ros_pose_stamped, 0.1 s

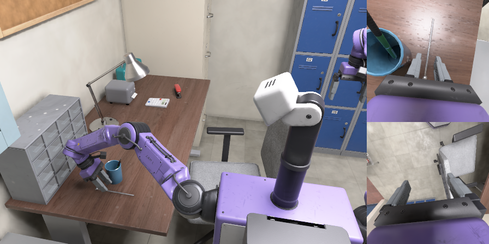R 518 -246 1183, 0 0 -100, 0 100 0, 94. L 301 655 769, 0 -51 -86, -100 1 0, 34. Camera -494 156 1670, 82 16 -55, 20 -98 0
right_pose: {position: {x: 0.5182, y: -0.2457, z: 1.1829}, orientation: {x: 0.000, y: 1.000, z: 0.001, w: 0.000}}
right_gripper: {position: 0.0940}
left_pose: {position: {x: 0.3007, y: 0.6548, z: 0.7692}, orientation: {x: 0.679, y: -0.686, z: 0.185, w: 0.187}}
left_gripper: {position: 0.0340}

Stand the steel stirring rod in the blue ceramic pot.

right_pose: {position: {x: 0.5185, y: -0.2456, z: 1.1827}, orientation: {x: 0.000, y: 1.000, z: 0.001, w: 0.000}}
left_pose: {position: {x: 0.3011, y: 0.6551, z: 0.7685}, orientation: {x: 0.680, y: -0.685, z: 0.184, w: 0.185}}
